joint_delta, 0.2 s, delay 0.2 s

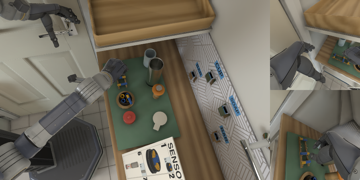R joints -71 17 48 80 8 -41 -40, 489 91 76, 32 7 -95, 60 76 25, 6, tips 15 32 124, 16 62 125, 6 44 74, -10 40 66, -21 39 59. L joints 11 -18 1 143 2 -82 37, 354 226 242, 27 -34 -90, -77 -63 1, 96, tips 15 12 123, 21 -106 124, 4 -106 125, -13 -107 122, -28 -104 102. Torso joints 741. Base. Camera 410 -261 786, 15 34 -93, 93 -36 2

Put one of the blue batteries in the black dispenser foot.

R573484587552623371649501t500500500i500500500m500500499r500500500l500500500 B500500500
